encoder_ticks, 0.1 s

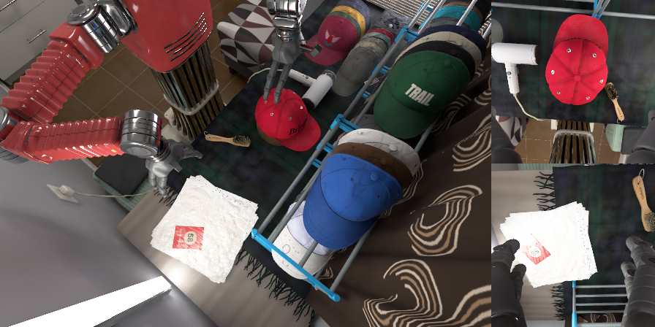R joints 108 74 -92 113 97 -98 -51, 440 -392 259, 0 0 -100, 0 100 0, 126, tips 18 -74 147, 18 74 147, -18 74 147, -18 -74 147. L joints 114 21 -94 97 -84 89 -11, 527 36 302, 19 2 -98, 5 -100 -1, 126, tips 18 101 127, 18 -102 129, -18 -102 129, -18 102 129. Torso joints 372. Camera 734 -422 902, -22 24 -94, 79 62 -3
3280,2887,1003,3330,3155,931,1472,126,18,-74,147,18,74,147,-18,74,147,-18,-74,147,3341,2285,978,3150,1091,3061,1917,126,18,101,127,18,-102,129,-18,-102,129,-18,102,129,372

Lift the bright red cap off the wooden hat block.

3280,2887,1003,3330,3155,931,1472,126,18,-74,147,18,74,147,-18,74,147,-18,-74,147,3332,2290,937,3262,977,3016,2052,126,18,101,127,18,-102,129,-18,-102,129,-18,102,128,372
